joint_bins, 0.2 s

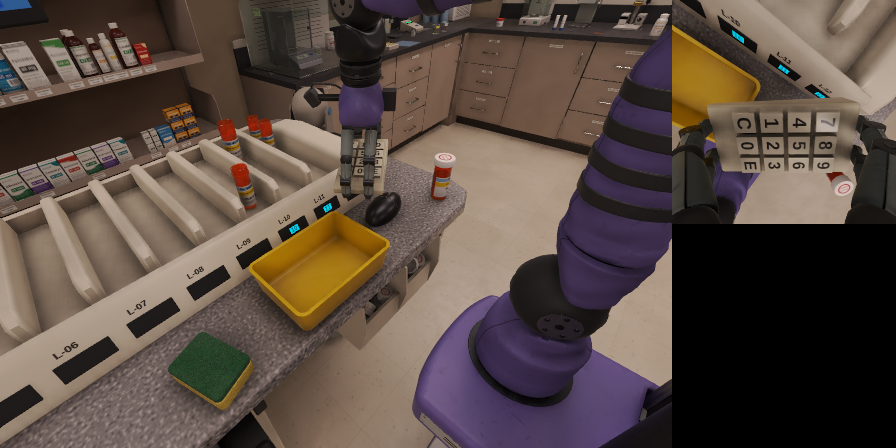R joints -21 -6 -13 107 -7 76 65, 406 16 1151, 6 -9 -99, 57 -82 11, 126, tips 18 -82 141, 18 81 141, -18 81 141, -18 -82 141. Torso joints 507. Camera 73 392 1430, 57 -51 -64, -70 -71 -6

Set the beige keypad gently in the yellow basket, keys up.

118 129 149 128 129 133 192 255 128 128 128 128 128 128 128 128 128 128 128 128 128
